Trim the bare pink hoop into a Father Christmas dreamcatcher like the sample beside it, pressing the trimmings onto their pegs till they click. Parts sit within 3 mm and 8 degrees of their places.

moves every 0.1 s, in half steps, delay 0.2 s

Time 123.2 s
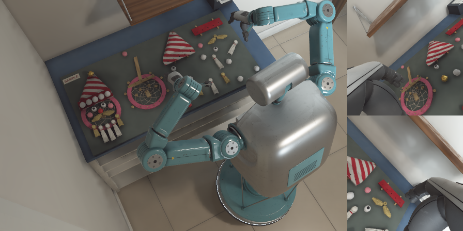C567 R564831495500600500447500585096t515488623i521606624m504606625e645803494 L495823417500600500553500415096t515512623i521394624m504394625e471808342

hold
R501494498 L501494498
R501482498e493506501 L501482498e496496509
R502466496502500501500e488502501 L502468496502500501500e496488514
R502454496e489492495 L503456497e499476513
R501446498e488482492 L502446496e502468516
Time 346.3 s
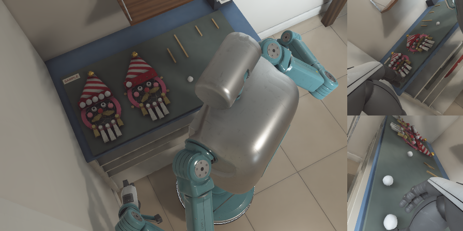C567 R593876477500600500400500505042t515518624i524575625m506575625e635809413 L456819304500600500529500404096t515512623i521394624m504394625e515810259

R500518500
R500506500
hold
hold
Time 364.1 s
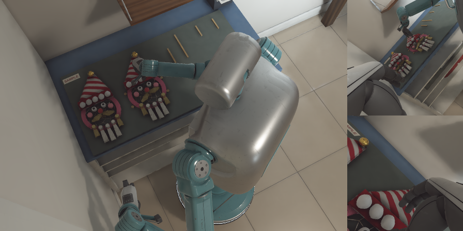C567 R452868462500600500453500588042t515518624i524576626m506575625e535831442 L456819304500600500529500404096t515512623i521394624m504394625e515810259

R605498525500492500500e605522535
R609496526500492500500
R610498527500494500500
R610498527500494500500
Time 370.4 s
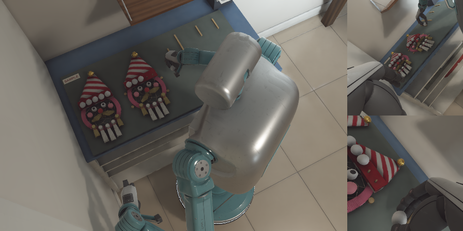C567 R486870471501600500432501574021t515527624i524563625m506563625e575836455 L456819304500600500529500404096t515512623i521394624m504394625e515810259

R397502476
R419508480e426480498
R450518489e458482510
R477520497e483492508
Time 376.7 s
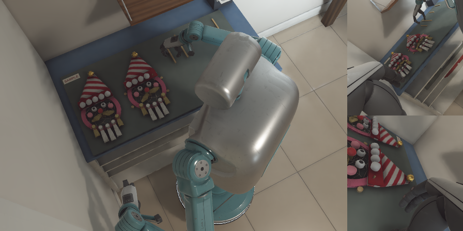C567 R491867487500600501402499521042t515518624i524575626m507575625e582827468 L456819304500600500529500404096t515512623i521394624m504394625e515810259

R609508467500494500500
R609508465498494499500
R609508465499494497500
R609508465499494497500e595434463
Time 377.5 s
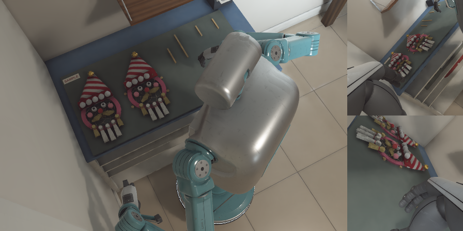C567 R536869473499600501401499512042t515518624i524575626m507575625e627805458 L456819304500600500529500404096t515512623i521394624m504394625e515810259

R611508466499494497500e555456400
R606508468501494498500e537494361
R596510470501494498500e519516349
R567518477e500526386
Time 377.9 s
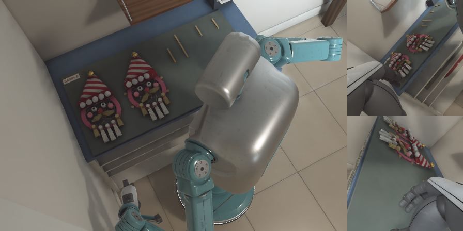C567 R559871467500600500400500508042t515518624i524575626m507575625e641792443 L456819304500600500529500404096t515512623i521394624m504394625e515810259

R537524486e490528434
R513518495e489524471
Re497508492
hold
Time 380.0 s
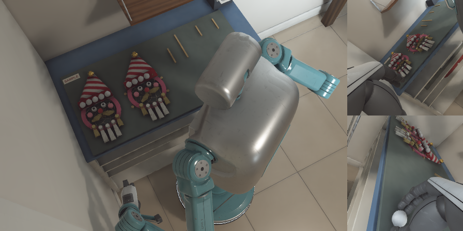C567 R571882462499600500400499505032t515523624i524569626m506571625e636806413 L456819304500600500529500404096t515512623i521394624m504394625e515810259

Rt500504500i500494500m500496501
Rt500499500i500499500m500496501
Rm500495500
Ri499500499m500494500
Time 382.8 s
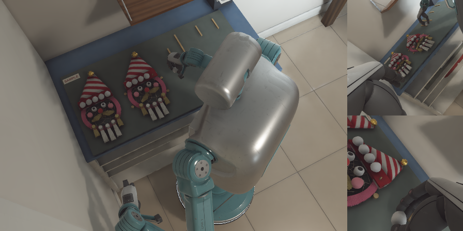C567 R489870469501600500431500573021t515526624i524562626m506562625e574842437 L456819304500600500529500404096t515512623i521394624m504394625e515810259

R414506497501526503500e409470532
R446516498501516503500e447478525
R476520500499508502500e477488516
R493512501e494494508
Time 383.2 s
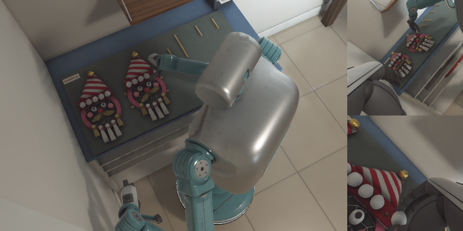C567 R467871468500600500450500587021t515526624i524562626m506562625e551837445 L456819304500600500529500404096t515512623i521394624m504394625e515810259

Rt500506499i499496499m500499500
hold
hold
R501502503m500498499
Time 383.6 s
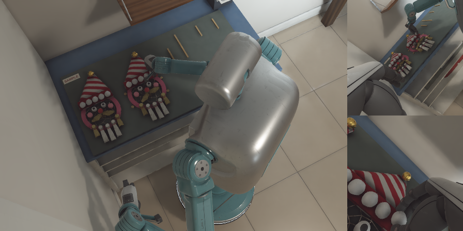C567 R464874468500600500453500588021t515526624i524562626m506562625e549835447 L456819304500600500529500404096t515512623i521394624m504394625e515810259

R501506503e500496511
R502510501e499494517
R500512500e500496515
R500512500e499496513
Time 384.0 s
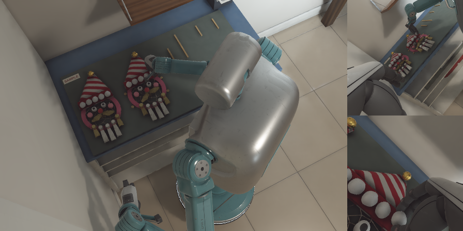C567 R464874469500600500453500588021t515526624i524562626m506562625e549835448 L456819304500600500529500404096t515512623i521394624m504394625e515810259

R500512500e500496511
Re499496506
R500504500
hold
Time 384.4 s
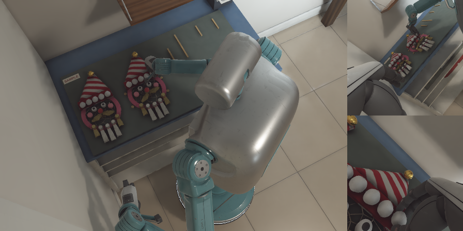C567 R464877469500600500453500588021t515526624i524562626m506562625e549834450 L456819304500600500529500404096t515512623i521394624m504394625e515810259

hold
Rt501505499i499496499m500499500
Rt500502500i500499500
Rt500499500i500501500m500501500
Rt500499500i500501500m500501500
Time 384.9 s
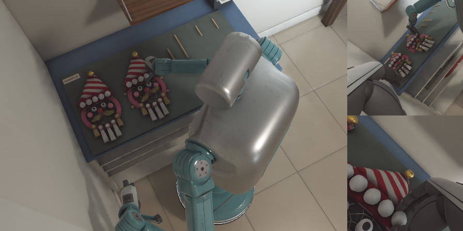C567 R464877469499600500453500588022t515526624i524562626m506562625e549834451 L456819304500600500529500404096t515512623i521394624m504394625e515810259

Rt500498500i500502500m500502500
Rt500498500i500503500m500503500
Rt500495500i500507500m500508500
Rt500492500i500511500m500511500
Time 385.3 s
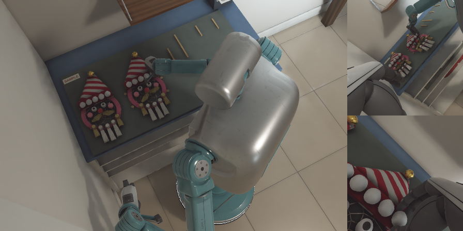C567 R464877469500600500453500588026t515524624i524564626m506564626e549834451 L456819304500600500529500404096t515512623i521394624m504394625e515810259

Rt501495500
Rt501499500
hold
Rt500501500
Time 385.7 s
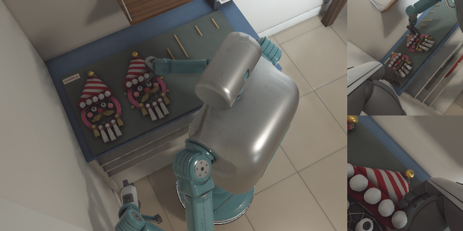C567 R464877469500600500453500588042t515517624i524574626m506574626e549834451 L456819304500600500529500404096t515512623i521394624m504394625e515810259

R500496500 L499502502
R500480500 L493506516
R502464501 L485512533
R500458500 L474522554
R500462500 L469528569
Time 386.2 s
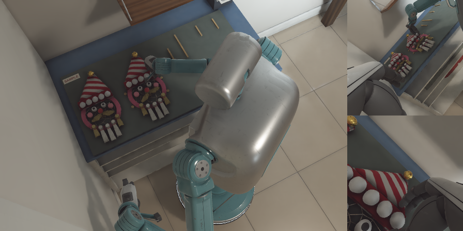C567 R464874469499600500453500588042t515518624i524576626m506575626e549834451 L455820306500600500529500404096t515512623i521394624m504394625e514810259

R498478499 L467532579
R500492500 L468534582
R500500500 L471534586
L474534587
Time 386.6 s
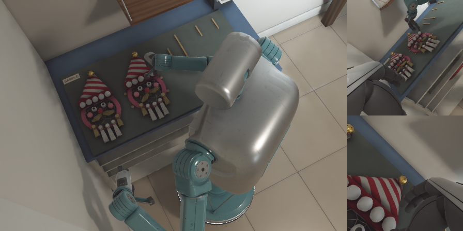C567 R464868469499600500453500588042t515518624i524576626m506575626e548833452 L449826321500600499529499404096t515512623i521394624m504394625e505810259

L477536586
L482538586
L485538588
L487536588e425508537
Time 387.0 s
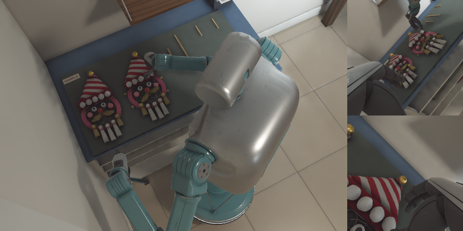C567 R464868469500600500453500588042t515518624i524576626m506575626e548833452 L444833338500600499529499404096t515512623i521394624m504394625e489808260

L491538590e435526552
L495538590e451546566
L499536585e468556573
L500534579
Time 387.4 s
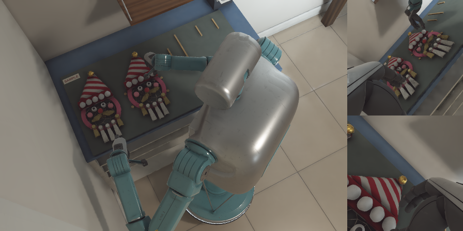C567 R464868469500600500453500588042t515518624i524576626m506575626e548833452 L441841357500600499529499404096t515512623i521394624m504394625e474809267

L503526563
L503518543
L502508521
L501502507
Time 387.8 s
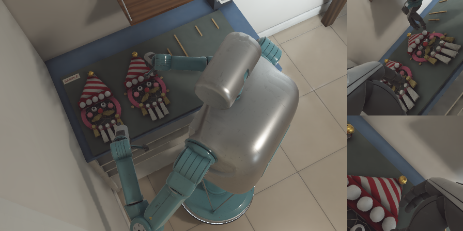C567 R464868469500600500453500588042t515518624i524576626m506575626e548833452 L442848371500600499529499404096t515512623i521394624m504394625e468820282

hold
hold
Rt504502500i500504500m500501500
Rt529517498i501522498m500512502
Rt549538485i502542490m500534501
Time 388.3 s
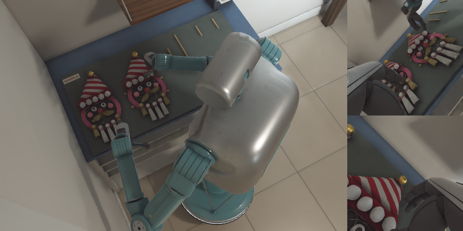C567 R464868469500600500453500588042t515518624i524576626m506576626e548833452 L442849373500600500529500404096t515512623i521394624m504394625e468821284

Rt547557468i502554477m499557491
Rt519564456i501541477m498558479
Rt489552462i500521485
Rt483529479i500509491m499516488
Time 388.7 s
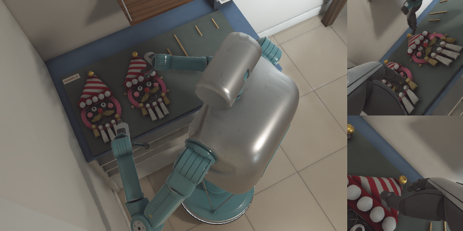C567 R464868469500600500453500588046t571564603i526627611m506623624e548833452 L442848373500600500529500404096t515512623i521394624m504394625e468821284

Rt492508495i499501500m500503497
Rt498494505i494479517m499478514
Rt495479512i490445528m499430515
Rt484466511i493421521m501404482
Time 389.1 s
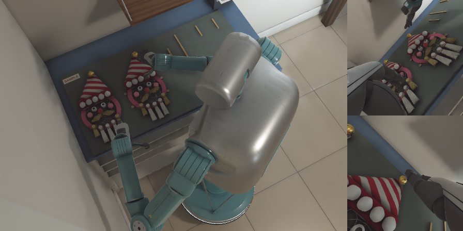C567 R464868469500600500453500588026t559602576i526639602m505647608e548833452 L442848373500600500529500404096t515512623i521394624m504394625e468821284

Rt473457502i498431506m502425453
Rt471462494i500460497m503467455
Ri500486497
Rt490489497m500499493
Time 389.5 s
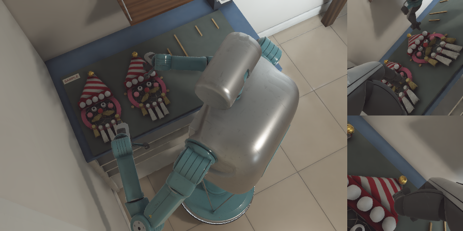C567 R464868469500600500453500588000t537563586i517557627m505545587e548833452 L442848373500600500529500404096t515512623i521394624m504394625e468821284

Rt497498498i501497499
R502496496t498498499
R501488492504500502500
R505488478509500504500t498499498i500499500
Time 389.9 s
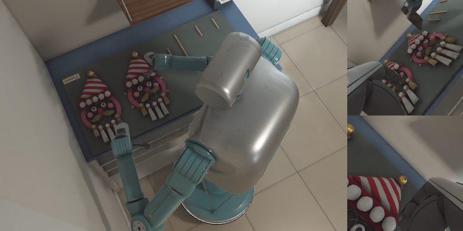C567 R464868469500600500453500588000t523546582i517549625m506543575e548833452 L442848373500600500529500404096t515512623i521394624m504394625e468821284

R510498458516500507500
R513510442524500511500
R514516434527500514500e523518469
R513518436527500514500
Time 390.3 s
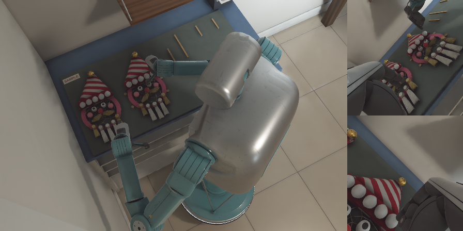C567 R465867463496600509453490588000t521544580i517548625m506543574e550835450 L442848373500600500529500404096t515512623i521394624m504394625e468821284

R513522442525500513500
R511524457517500510500
R507524475508500506500
R502520490
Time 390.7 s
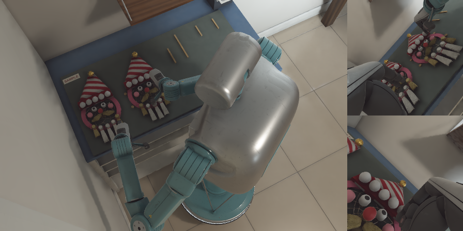C567 R468871451486595527455470584000t521544580i517548625m506543574e554838443 L442848373500600500529500404096t515512623i521394624m504394625e468821284

hold
hold
hold
R499516502
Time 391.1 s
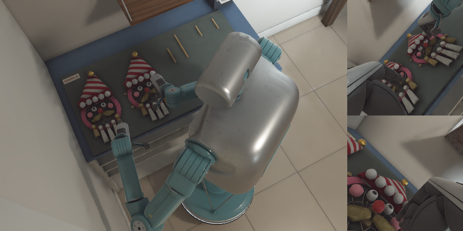C567 R468874449484594529456467584000t521544580i517548625m506543574e556839440 L442848373500600500529500404096t515512623i521394624m504394625e468821284

R497530501501502498500
R498532499
R499524497500500500500
R502514495
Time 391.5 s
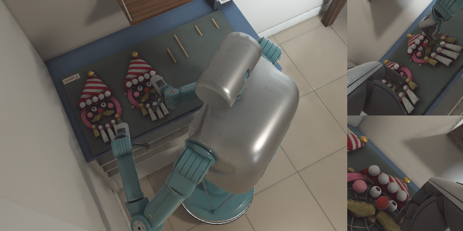C567 R468878449486595529456468584000t521544580i517548625m506543574e555839439 L442848373500600500529500404096t515512623i521394624m504394625e468821284

R503506488
R502500486
R502500486
R500500491
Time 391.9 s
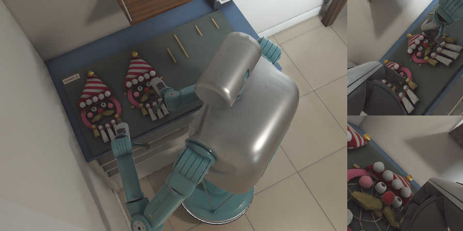C567 R468880447485595529456467584000t521544580i517548625m506543574e555840438 L442848373500600500529500404096t515512623i521394624m504394625e468821284

R500498496
R500486500
R500474500
R500470500e495498511
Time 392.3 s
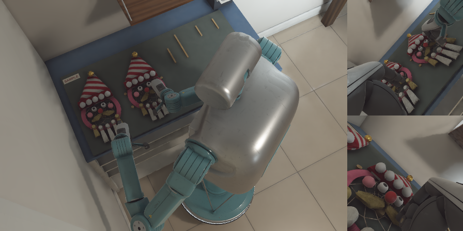C567 R468880445485595529456467584000t521544580i517548625m506543574e555840437 L442848373500600500529500404096t515512623i521394624m504394625e468821284

R500472500
R500482500
hold
hold
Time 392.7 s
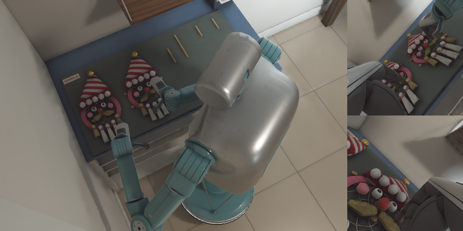C567 R468874445485595529456468584000t521544580i517548625m506543574e555840438 L442849373500600500529500404096t515512623i521394624m504394625e468821284

hold
R499512506
R500522511
R501526513
R500522511
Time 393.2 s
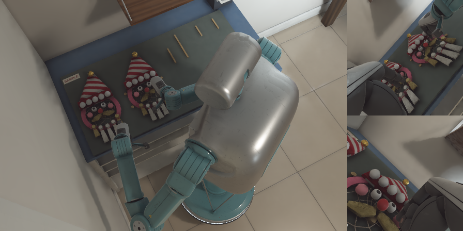C567 R468874446485595529456467584000t521544580i517548625m506543574e555839439 L442848373500600500529500404096t515512623i521394624m504394625e468821284

R499518506
R500516500
R502510490
R501502483
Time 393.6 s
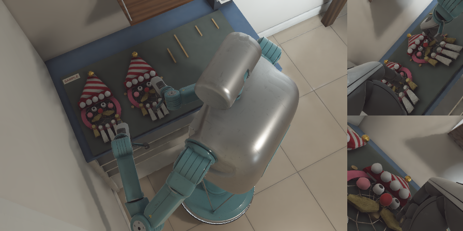C567 R468879448485595529456468584000t521544580i517548625m506543574e555840439 L442848373500600500529500404096t515512623i521394624m504394625e468821284

R501500487
R500498496
R500486500
R500474500
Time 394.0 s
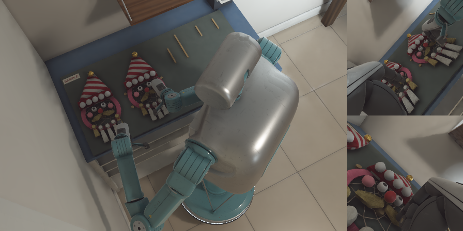C567 R468880446485595529456467584000t521544580i517548625m506543574e555840437 L442848373500600500529500404096t515512623i521394624m504394625e468821284

R500470500
R500472500
hold
R500494500
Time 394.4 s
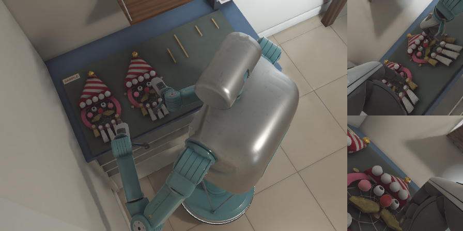C567 R468877446485595529456468584000t521544580i517548625m506543574e555840438 L442848373500600500529500404096t515512623i521394624m504394625e468821284

hold
hold
R499516508
R498530514
R501532513
